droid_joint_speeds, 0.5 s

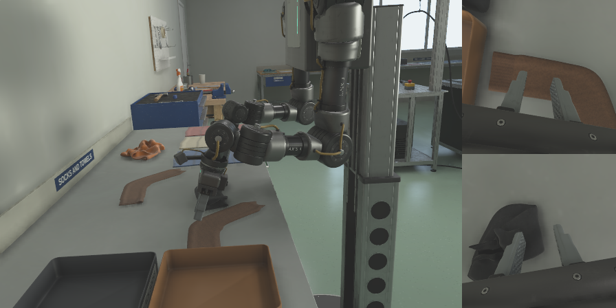R joints -8 12 -25 115 -3 -85 64, 388 -172 892, 33 3 -94, -51 -84 -20, 41. L joints -3 -9 24 113 -34 -89 10, 431 304 915, 34 1 -94, 3 -100 0, 35. Torso joints 940. Base. Camera 338 1214 1321, 0 -96 -27, -100 1 -5

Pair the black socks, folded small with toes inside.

[0.02, 0.02, -0.04, -0.08, 0.02, 0.07, 0.03, 0.71, 0.00, 0.00, 0.00, 0.00, 0.00, 0.00, 0.00, 0.69, 0.000, 0.000, 0.000, 0.000]
